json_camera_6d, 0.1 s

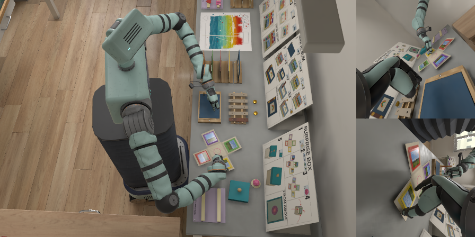R 222 219 1669, 58 28 77, -37 -74 55, 37, tips 13 5 104, 12 73 105, 5 37 61. L 186 -46 1756, 22 76 62, -35 -53 77, 0, tips 18 -37 68, 15 -39 104, 5 -37 62. Base. Camera 1603, -6 -47 -88
{"right": {"position": [0.222, 0.219, 1.669], "rotation": [-0.727, 0.606, 0.323, -0.374, -0.744, 0.554], "gripper": 0.037, "thumb": [0.013, 0.005, 0.104], "index": [0.012, 0.073, 0.105], "middle": [0.005, 0.037, 0.061]}, "left": {"position": [0.186, -0.046, 1.756], "rotation": [-0.908, 0.391, -0.149, -0.354, -0.526, 0.774], "gripper": 0.000, "thumb": [0.018, -0.037, 0.068], "index": [0.015, -0.039, 0.104], "middle": [0.005, -0.037, 0.062]}, "base": [0.000, 0.000, 0.000]}

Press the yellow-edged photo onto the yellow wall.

{"right": {"position": [0.221, 0.219, 1.669], "rotation": [-0.727, 0.606, 0.323, -0.374, -0.744, 0.554], "gripper": 0.038, "thumb": [0.013, 0.005, 0.104], "index": [0.013, 0.074, 0.105], "middle": [0.005, 0.037, 0.062]}, "left": {"position": [0.186, -0.046, 1.756], "rotation": [-0.908, 0.391, -0.149, -0.354, -0.525, 0.774], "gripper": 0.000, "thumb": [0.018, -0.037, 0.068], "index": [0.015, -0.040, 0.104], "middle": [0.005, -0.037, 0.062]}, "base": [0.000, 0.000, 0.000]}
